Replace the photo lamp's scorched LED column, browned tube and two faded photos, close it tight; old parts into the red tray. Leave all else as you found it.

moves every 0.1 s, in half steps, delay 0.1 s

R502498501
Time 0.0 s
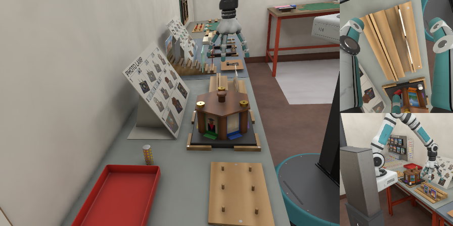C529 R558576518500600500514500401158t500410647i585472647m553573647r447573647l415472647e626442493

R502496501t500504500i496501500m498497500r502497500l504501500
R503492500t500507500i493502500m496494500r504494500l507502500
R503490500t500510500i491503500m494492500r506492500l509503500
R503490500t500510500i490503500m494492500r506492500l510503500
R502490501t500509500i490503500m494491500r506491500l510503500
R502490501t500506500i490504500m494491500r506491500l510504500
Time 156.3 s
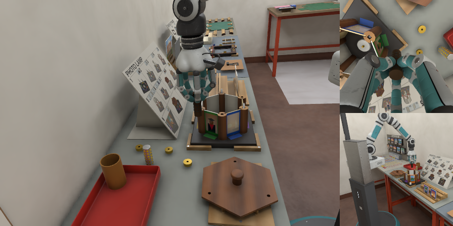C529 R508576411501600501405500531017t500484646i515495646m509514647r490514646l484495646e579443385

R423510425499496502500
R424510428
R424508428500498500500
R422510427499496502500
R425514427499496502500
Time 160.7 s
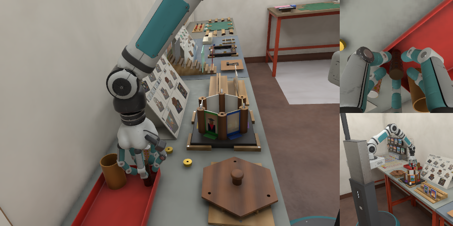C529 R468606375500600501403500525041t500472647i527491647m517523647r484523647l473491647e544474372

R503434520500490500500
R503436540498482499500
R500454567498468499500
R500478584500458500500
R502502571500462500500
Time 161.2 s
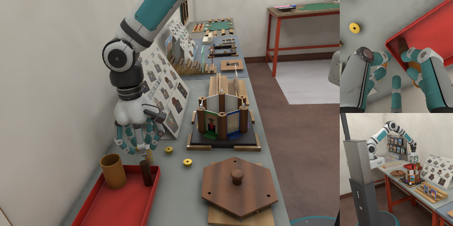C529 R468592383500600500401500510041t500472647i526491647m517523647r484523647l473491647e549467375

R502514544500472500500
R501512518
R501502506502496501500
hold
hold
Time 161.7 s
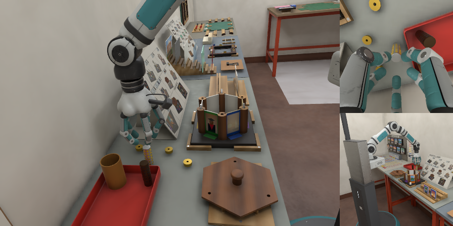C529 R468593394500600500401500489041t500472647i526491647m517523647r484523647l473491647e549469381

R501498498
hold
R501498498
R501498498
hold
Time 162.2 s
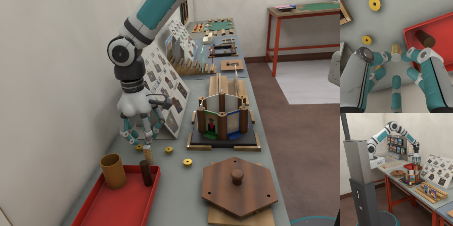C529 R468593394500600500401500489041t500472647i526491647m517523647r484523647l473491647e549469380

hold
R504516501
R504534501
R504546501498500499500
R502548501t500502500i498501500m498498500r501498500l502500500
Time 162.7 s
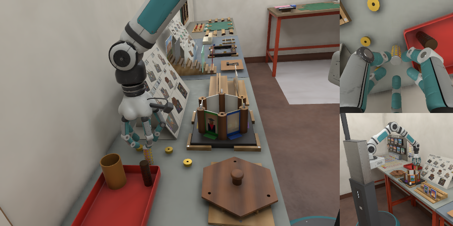C529 R469597394500600500401500489041t500472647i526491647m517523647r484523647l473491647e547471380

R502542501t500506500i495502500m496495500r503495500l505502500
R502526501t500509500i492503500m495492500r505493500l508503500
R502510501t500511500i490504500m494491500r506491500l510503500
Rt500511500i489504500m493490500r507490500l511504500
R503498500t500506499i494502499m496494499r504495499l506502499
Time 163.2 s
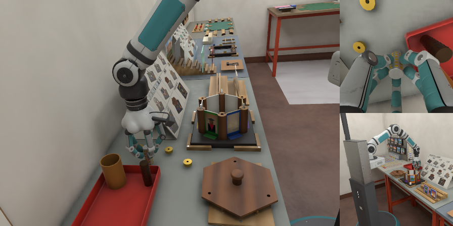C529 R468606394500600500401500489025t500481647i520493647m512517647r488517647l480494647e544476381

Rt500503499m498497498r502497498l503501499
Rt500509494i489503493m492490492r507490492l511503493
Rt500515491i481506488m488483487r512483487l519506488
Rt500518489i477507485m485479484r515479484l523508484
hold
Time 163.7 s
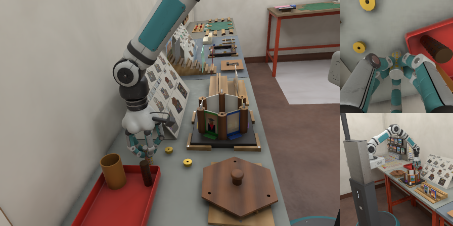C529 R469606394500600500401500489019t500484647i516495647m510514647r489515647l483494647e544476381

hold
Rl522507486
hold
R502498501
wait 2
R504476501
R510452503
R528432509
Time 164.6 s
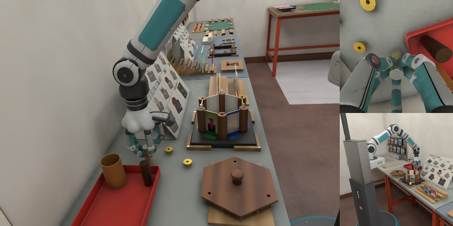C529 R469605394500600500401500489018t500484647i516495647m510514647r490515647l484495647e545475381

R549430514
R572436521500502500500
R588450526
R595458530501502498500
R595462533
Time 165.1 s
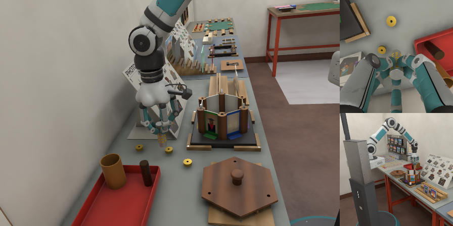C529 R484589398500600500401500490018t500484647i516495647m510514647r490515647l484495647e558458382

R594462538500502500500
R593462546l521508486
R587462554500502497500
R583462559500502497500
R577464567
